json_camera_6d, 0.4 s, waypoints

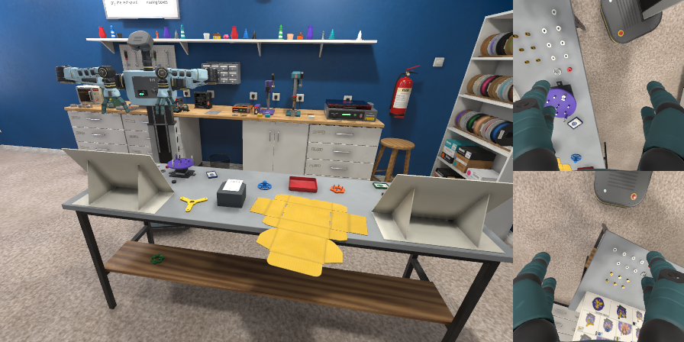R -860 -368 1498, -1 91 42, 96 -11 26, 112, tips 19 -66 131, 19 66 131, -19 66 131, -19 -66 131. L -562 -377 1531, -2 91 42, 32 -40 86, 112, tips 19 66 131, 19 -66 131, -19 -66 131, -19 66 131. Base. Camera 637, 2 -91 -42
{"right": {"position": [-0.860, -0.368, 1.498], "rotation": [-0.284, -0.407, 0.868, 0.959, -0.107, 0.264], "gripper": 0.112, "thumb": [0.019, -0.066, 0.131], "index": [0.019, 0.066, 0.131], "middle": [-0.019, 0.066, 0.131], "ring": [-0.019, -0.066, 0.131]}, "left": {"position": [-0.562, -0.377, 1.531], "rotation": [-0.949, -0.151, 0.278, 0.315, -0.396, 0.863], "gripper": 0.112, "thumb": [0.019, 0.066, 0.131], "index": [0.019, -0.066, 0.131], "middle": [-0.019, -0.066, 0.131], "ring": [-0.019, 0.066, 0.131]}, "base": [0.000, 0.000, 0.000]}

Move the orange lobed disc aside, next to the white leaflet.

{"right": {"position": [-0.860, -0.368, 1.498], "rotation": [-0.284, -0.407, 0.868, 0.959, -0.107, 0.264], "gripper": 0.112, "thumb": [0.019, -0.066, 0.131], "index": [0.019, 0.066, 0.131], "middle": [-0.019, 0.066, 0.131], "ring": [-0.019, -0.066, 0.131]}, "left": {"position": [-0.561, -0.377, 1.530], "rotation": [-0.949, -0.150, 0.278, 0.315, -0.396, 0.862], "gripper": 0.112, "thumb": [0.019, 0.066, 0.131], "index": [0.019, -0.066, 0.131], "middle": [-0.019, -0.066, 0.131], "ring": [-0.019, 0.066, 0.131]}, "base": [0.016, 0.103, -0.143]}
